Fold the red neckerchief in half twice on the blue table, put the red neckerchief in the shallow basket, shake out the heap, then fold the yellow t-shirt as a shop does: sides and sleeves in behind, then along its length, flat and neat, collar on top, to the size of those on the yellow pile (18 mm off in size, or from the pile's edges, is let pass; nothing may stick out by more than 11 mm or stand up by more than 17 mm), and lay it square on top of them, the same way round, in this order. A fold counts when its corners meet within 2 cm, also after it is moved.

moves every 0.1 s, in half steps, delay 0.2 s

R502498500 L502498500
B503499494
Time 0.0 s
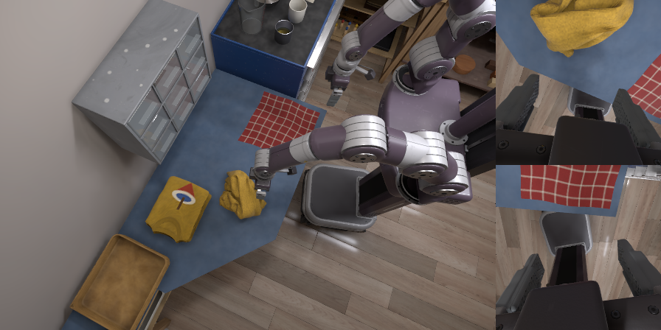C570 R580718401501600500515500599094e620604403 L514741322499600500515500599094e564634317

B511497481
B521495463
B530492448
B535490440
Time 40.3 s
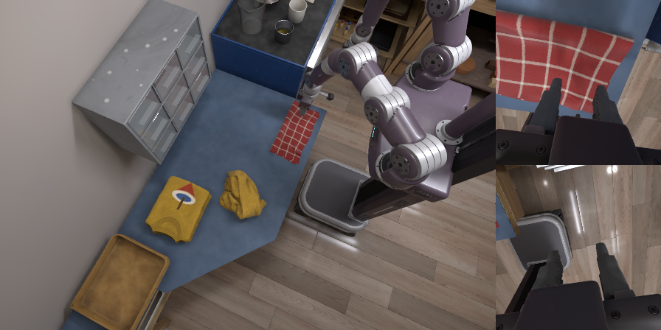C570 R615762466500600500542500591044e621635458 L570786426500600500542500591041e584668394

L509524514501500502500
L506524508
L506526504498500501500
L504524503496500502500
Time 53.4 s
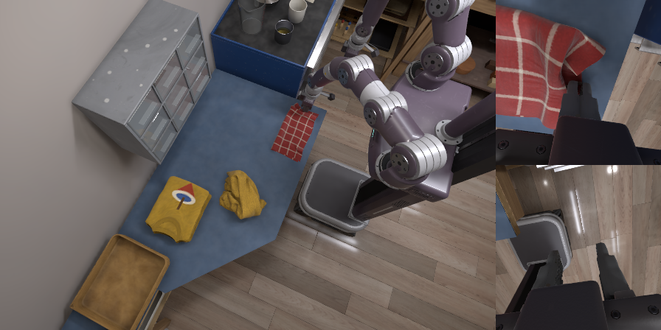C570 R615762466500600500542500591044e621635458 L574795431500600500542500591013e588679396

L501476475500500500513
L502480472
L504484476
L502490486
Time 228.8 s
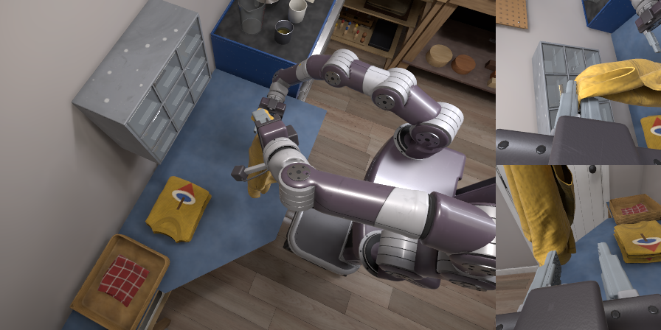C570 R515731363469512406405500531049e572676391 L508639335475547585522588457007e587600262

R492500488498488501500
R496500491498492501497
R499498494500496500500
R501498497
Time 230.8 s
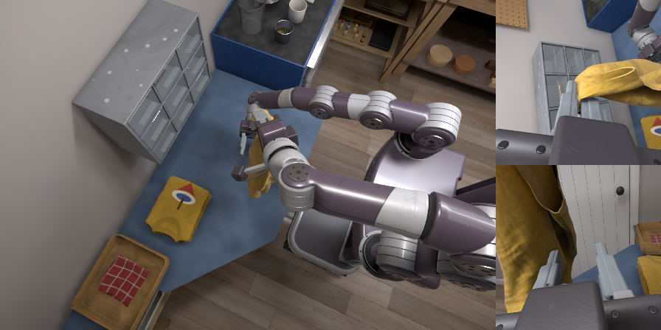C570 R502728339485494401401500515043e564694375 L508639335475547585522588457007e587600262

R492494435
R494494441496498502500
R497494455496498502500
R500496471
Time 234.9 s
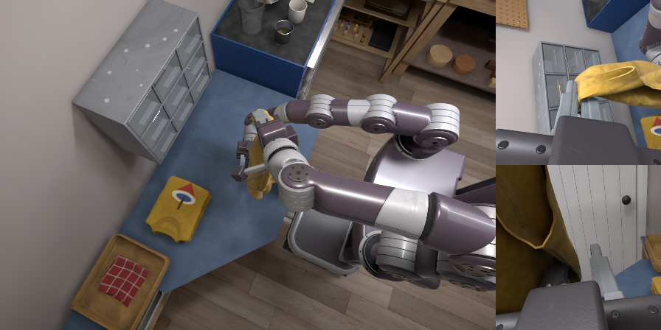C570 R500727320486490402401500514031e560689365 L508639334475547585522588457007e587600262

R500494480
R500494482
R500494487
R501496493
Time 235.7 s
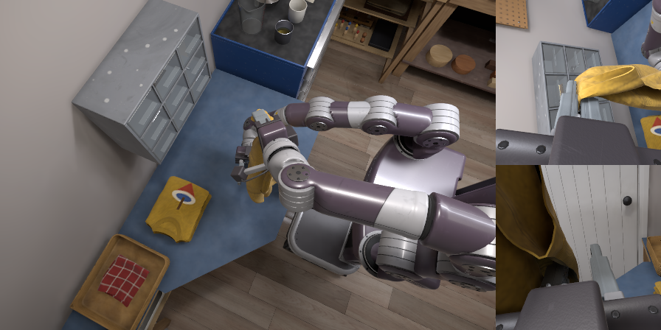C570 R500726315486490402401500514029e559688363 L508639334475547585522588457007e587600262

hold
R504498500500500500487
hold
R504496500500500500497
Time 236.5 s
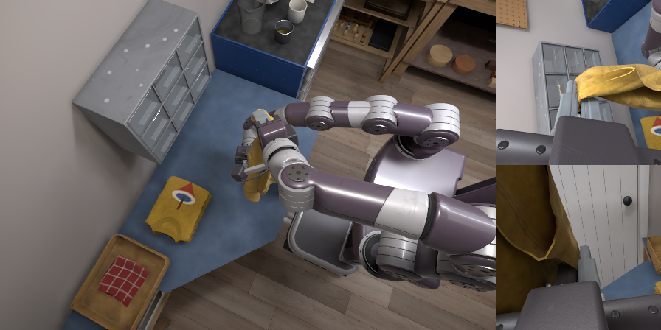C570 R500726315486490402401500514007e559687363 L508639334475547585522588457007e587600262

hold
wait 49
R504498509499504503500 L500500496497494499500
R504496518501508506500 L497500493496488497500
R504494522503510507500 L495500494494484496500
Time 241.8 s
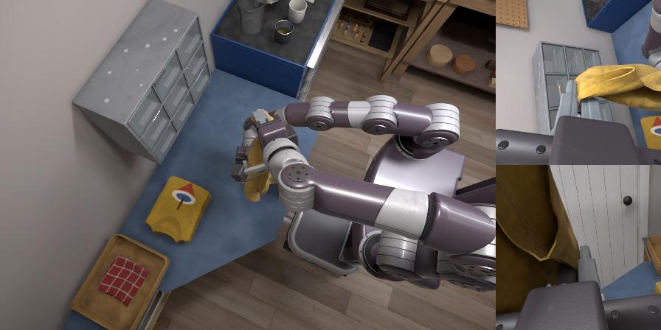C570 R500726316484489402401499516007e559687363 L507639334473548583524587457007e587600262

R504494522505510506500 L492500493494482496500
R505494524505512506500 L491502491494480496500
R506494526504514509500 L491502491491478495500
R506494528506514508500 L489502492491478495500
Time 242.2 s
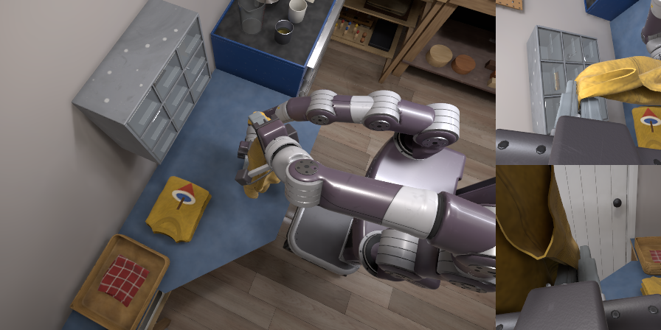C570 R500725321477491403403494523007e560681366 L505639332465552578531585457007e589599261

R506492531506514508500 L489504490491476495500
R504492531507516510500 L488504488491476495500
R506492531509516509500 L489502490491476495500
R506490532511516508500 L490504487492476497500
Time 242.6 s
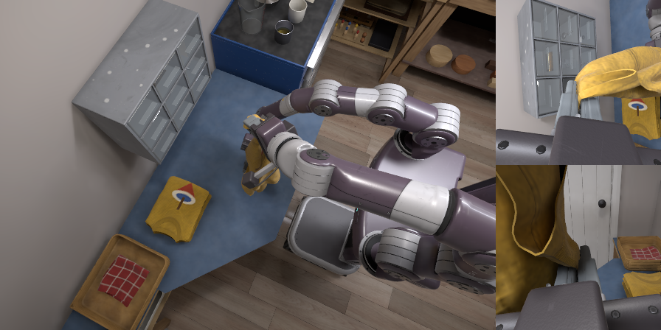C570 R501724328465494406408485535007e562675370 L502640330453559566543580459007e591598261

R506490532511518508500 L490504487494476496500
R506490532511518510500 L490504487494478496500
R507490530511516510500 L490506487494478496500
R507490530512516507500 L490506487495480498500
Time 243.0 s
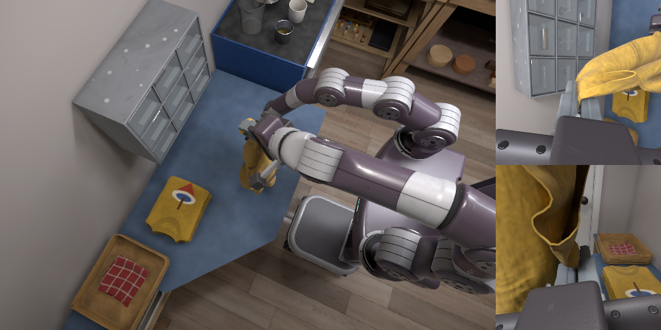C570 R502722336453499412414475546007e564667374 L499642328444563554552577463007e591597262

R507490530512518507500 L489504485495482498500
R508490527514516507500 L491506485496482497500
R509488524514516507500 L491506486499484498500
R511488524514516507500 L494506487499488498500
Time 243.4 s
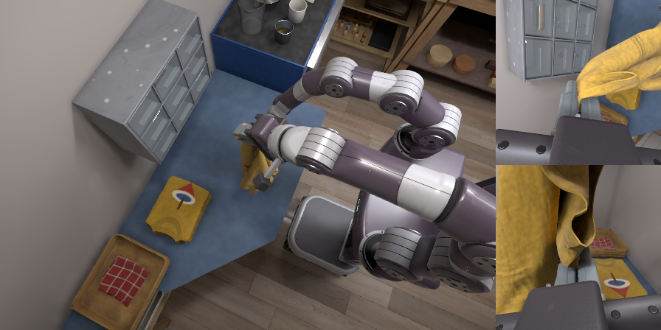C570 R503721342443504418421467553007e568659377 L497643325439566545557575467007e590597263

R510488522514516507500 L496506486499492498500
R512490521515514504500 L496506486502492499500
R511488519515516504500 L497508484502494499500
R511486519515518504500 L497512484500494500500
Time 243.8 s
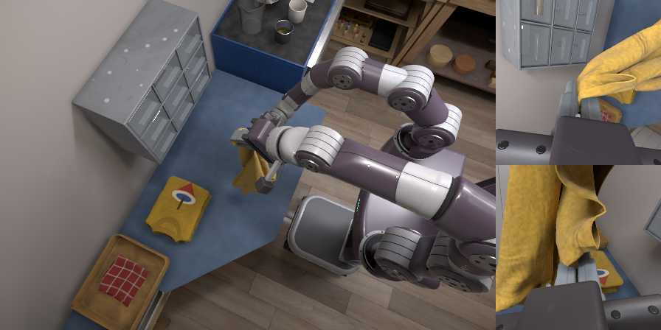C570 R505719347433511427431457558007e571652378 L495645322437566540561575473007e589597263

R512486521515518504500 L497512484500494500500
R512486521517520503500 L497514484503494501500
R512486521518522500500 L495516485503494501500
R512484521518522500500 L495518485
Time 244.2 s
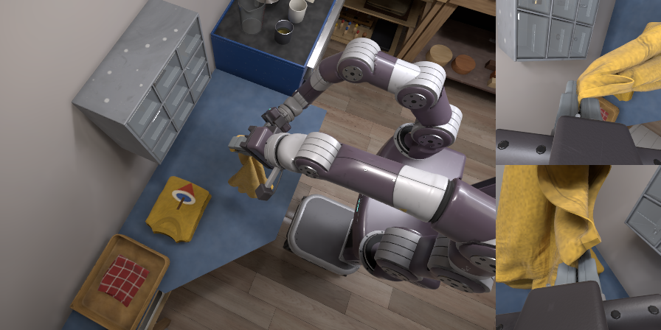C570 R508716352422517440441448562007e576644377 L493649319435566538562575476007e590597263

R514482520520522500500 L497520484502496499500
R514482520522524499500e517456483 L497522484503494501500
R512482521522524499500 L494522483501494502500
R512482521522524499500 L494524483501496502500
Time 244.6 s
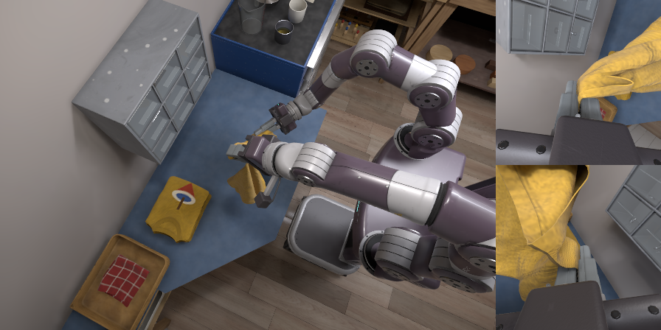C570 R510713357413525457451439562007e581634373 L492653316433565537562576479007e589597263

R514482520522522496500 L497528484503496501500
R514480520522522494500 L497524484503494501500
R511480519522522494500 L497526484501494502500
R510480517523520493500 L498528486502496504500
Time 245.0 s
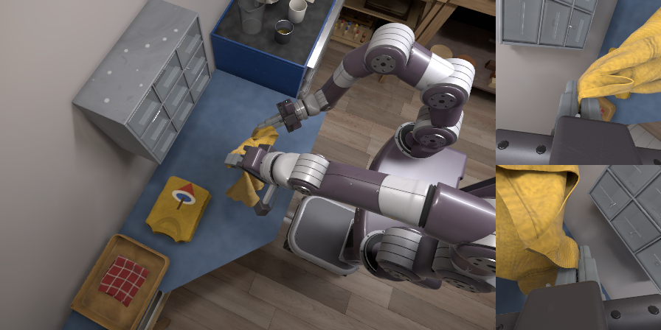C570 R513710361409533475459431560007e585625368 L490659313432564535562576482007e587597263

R511478519523520493500 L496528486504496503500
R512478516523518492500 L496530486503496501500
R511478515523516492500 L498530486501496502500
R509478515523514492500 L499530487502496504500
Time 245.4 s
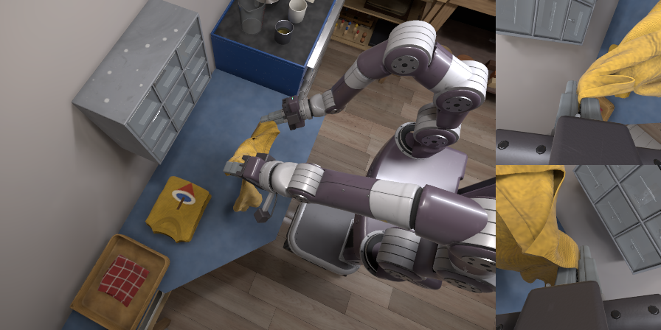C570 R515705366409541497463423552007e591618361 L489666310430563534562577485007e585598264

R509476514522512490500 L499530489504496503500
R508476512522510490500 L498530490503496501500
R507476510520508491500 L499530489503496501500
R506476508519504489500 L501532493504498503500
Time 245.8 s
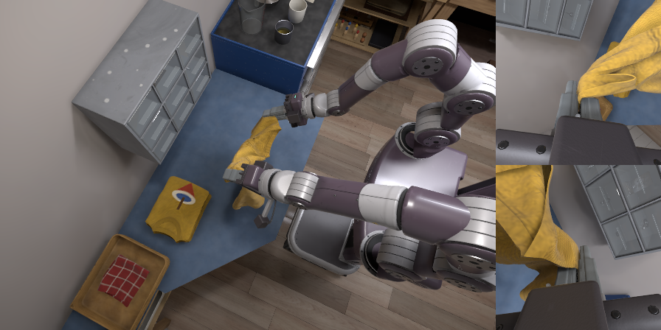C570 R516701369412546510462418543007e596612356 L488672308428561533561579488007e583599265

R507476506519502489500 L502532495504498503500
R506474504517498490500 L500530496504498503500
R504476503515496489500 L501530497504498503500
R501472502513494490500 L504530500504498503500
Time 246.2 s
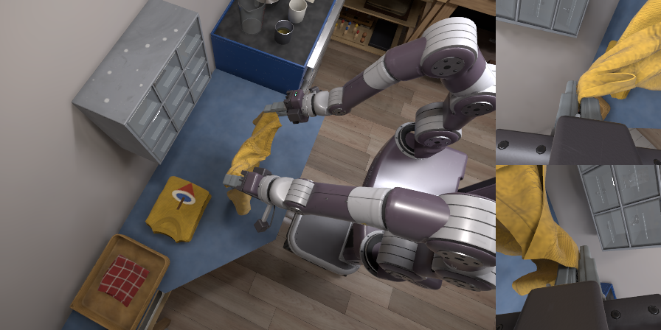C570 R517696370416551517455416532007e601607353 L488680307426559533560580491007e579601266

R500472500514490491500 L508534503505498502500
R500468500515490491500 L511536508505498502500
R500466500515490489500 L513538514507500501500
R497462499512490488500 L517542517510500502500
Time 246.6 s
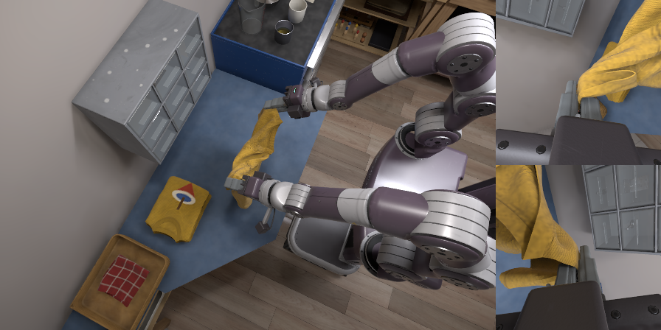C570 R517689370419556518446418518007e606604351 L489689309425556535558581495007e575604269

R496460500513488490500 L520544519510502502500
R496460500513488490500 L522544523510502502500
R497460499513488490500 L523546525512502501500
R496458500513488490500 L524546527514502502500
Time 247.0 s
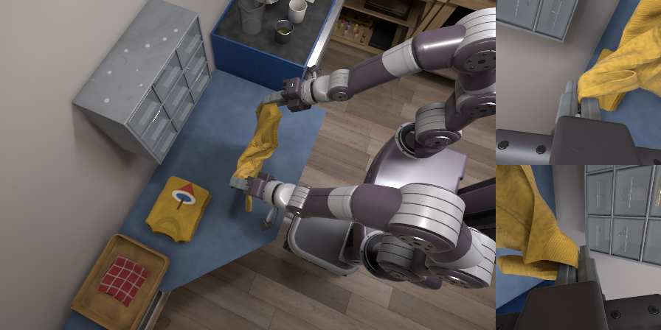C570 R516681370423562516438421505007e611600350 L492699313425552539557582501007e569609273

R495456498513488490500 L526546527514502502500
R495458498513488490500 L526546527513502500500
R495460498513488490500 L526544527515504499500
R493460499512488492500 L526542527515504499500
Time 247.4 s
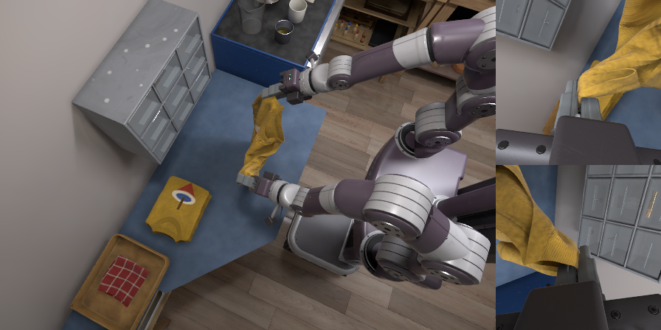C570 R514674370426566516433426494007e614598349 L497708319425548545557582507007e563617279

R494462496512486492500 L525542526514502498500
R496466497512486492500 L524538524514502498500
R496466497512488492500 L524534522513502499500
R496470497513488494500 L522530518512502497500
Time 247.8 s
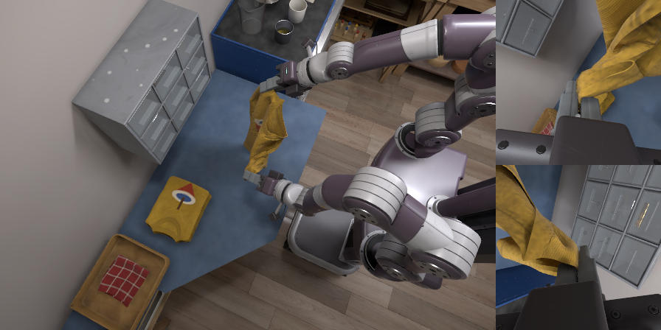C570 R513666370429569514430432480007e616597349 L501717325426544551558580515007e559626285

R496474497513486494500 L520524515514500496500
R498478496512486497500 L516520510514500496500
R498482496512486497500 L514516507512500497503
R500484496512488497500 L512512503509498496500
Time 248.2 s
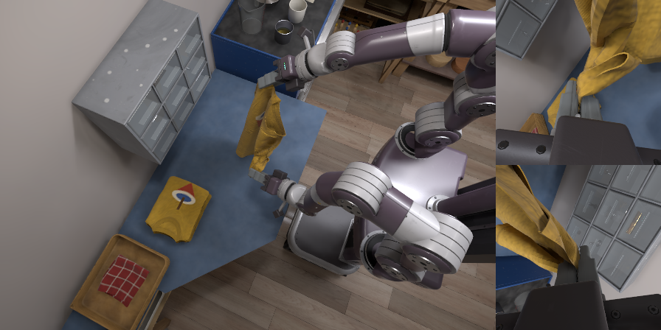C570 R511661369431571514430437467007e616596349 L505723328427541555560577523007e557632289

R500488496514488498500 L510508502508496494520
R503492496516488497500 L507506501508496494500
R503492496516490497500 L508504498509498496521
R500492496516490497500 L508504498509498496500
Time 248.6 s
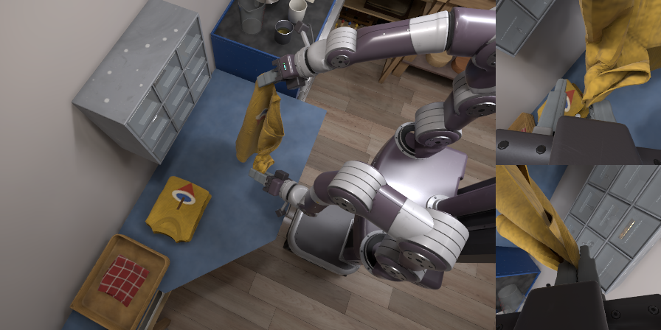C570 R511658369431571515432444453007e616596348 L507726329428539557563572530044e557635290

R500492496514492498500 L508504498506498495500
R501494497508496498500 L504502500505498496500
hold
hold
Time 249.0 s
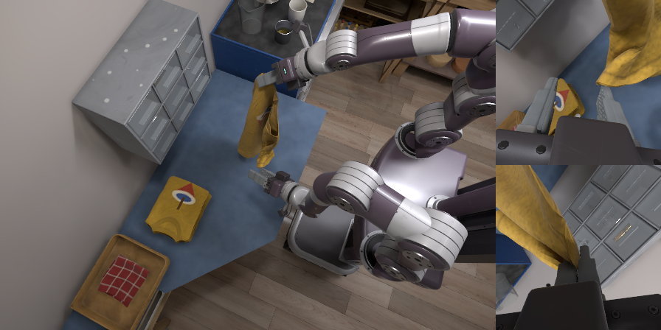C570 R511657368431571518434449445007e616596348 L508727329428539557564569534051e556636291

hold
hold
hold
hold
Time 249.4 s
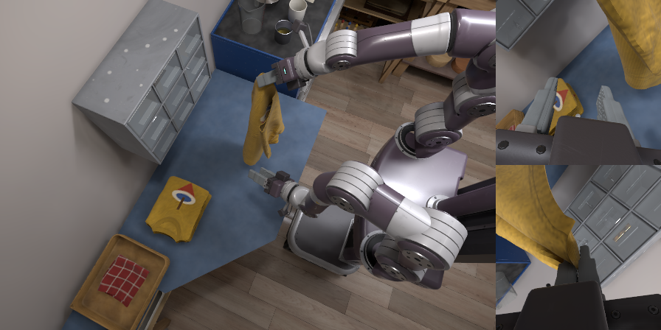C570 R511657368432571518433449445007e616596348 L508727329428539557565568534051e556636291

hold
R501496497506496499500 L504498500504498498509
R501496497512494497500 L508498498509496496500
R503496496514494496500 L511498495513494494500
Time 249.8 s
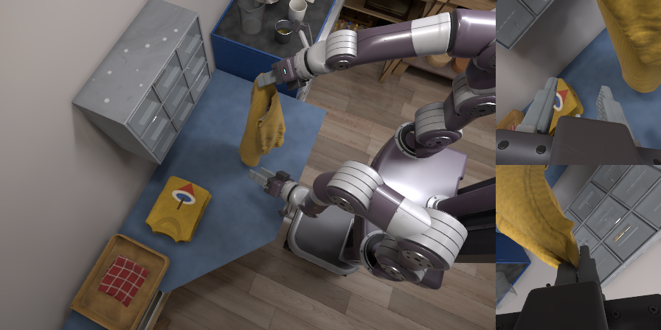C570 R511657368431571518434450444007e616596348 L508727329428539557565568535060e556636291

R503496496514494496500 L512498492514494491500
R501494497514494496500 L514496491515494491500
R501496497512494497500 L515494491518492491500
R499496498512494497500 L516490488520492491500
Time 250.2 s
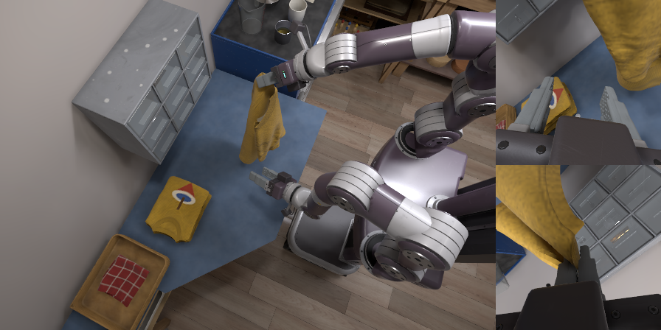C570 R510656368433571522435459436007e616596347 L510727328428538558567560545060e557637291

R499496498514494496500 L516488488522492490500
R501496497512496497500 L517488485522490490500
R501496497512496497500 L517488485522490490500
R501496497512496497500 L520488486522492490500
